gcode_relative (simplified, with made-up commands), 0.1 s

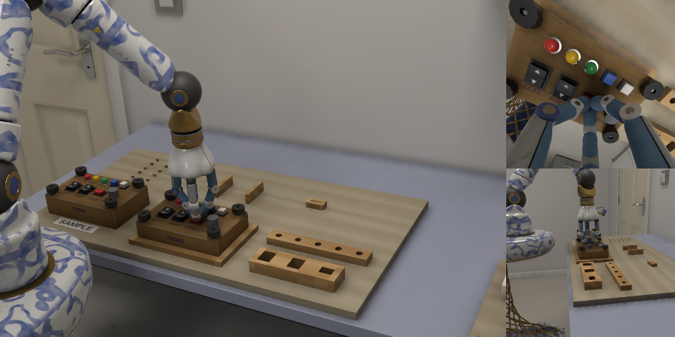R 388 -172 88, 1 -1 -100, 1 -100 1, 1, tips 0 -9 146, 7 4 146, -8 3 146. Base. Camera -598 -894 766, 77 46 -44, 48 -87 -7

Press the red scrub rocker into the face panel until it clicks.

G91 G1 X0.0 Y1.6 Z4.1 A0.0 B0.0 C0.0 S6.7
M100 (middle) -1.1 1.3 0.7
